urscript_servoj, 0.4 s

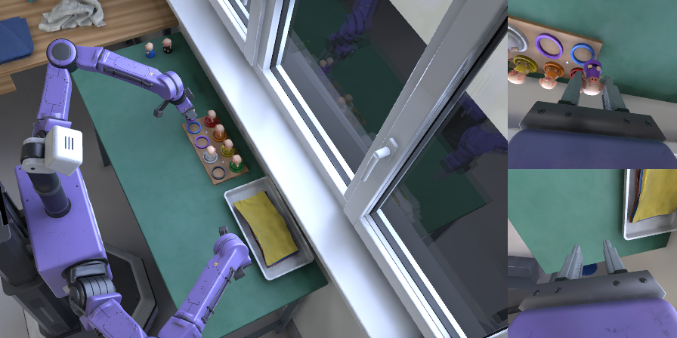R joints 150 61 39 115 83 93 -82, 469 -289 872, 14 2 -99, 99 10 14, 40. L joints 142 62 38 110 -66 -77 72, 544 338 834, 37 7 -93, -16 99 1, 39. Torso joints 554. Base. Camera 167 -734 2410, 28 42 -86, 92 -38 11
servoj([2.6219, 1.0564, 0.6880, 2.0005, 1.4498, 1.6304, -1.4396]) # right
rq_move(147) # right
servoj([2.4822, 1.0827, 0.6658, 1.9189, -1.1546, -1.3449, 1.2504]) # left
rq_move(150) # left
set_torso([0.554])
set_base([0.000, 0.000, 0.0000])

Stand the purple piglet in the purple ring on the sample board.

servoj([2.6217, 1.0572, 0.6881, 2.0008, 1.4500, 1.6296, -1.4395]) # right
servoj([2.3774, 0.8755, 0.7415, 1.9119, -1.1410, -1.2433, 1.3499]) # left
rq_move(160) # left
set_base([0.000, 0.000, -0.0001])
